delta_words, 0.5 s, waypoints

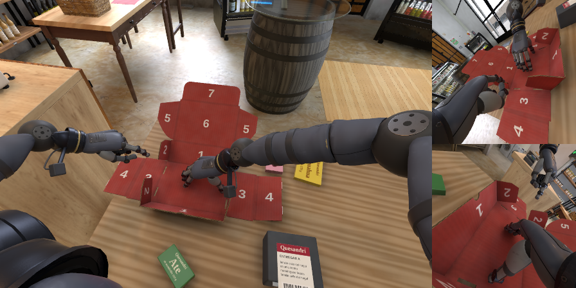R -41 608 334, -3 100 2, -98 -3 20, 96, tips 15 -13 122, 21 106 124, 4 107 125, -12 107 122, -29 105 102. L -273 527 377, 17 98 9, -87 19 -46, 0, tips 33 -78 95, 29 -110 121, 5 -40 64, -10 -37 59, -22 -37 55. Base. Head 20 50. Camera 1423, 0 76 65, 100 0 0

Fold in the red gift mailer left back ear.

R right 1 down 15 tipnear 1 tipright 1 close 6t498506501i500500500m498498502r500500500 L right 31 up 12 near 2 tipnear 8 ccw 16 tipleft 6t500500501i500500500m500500500r500501501l500500500
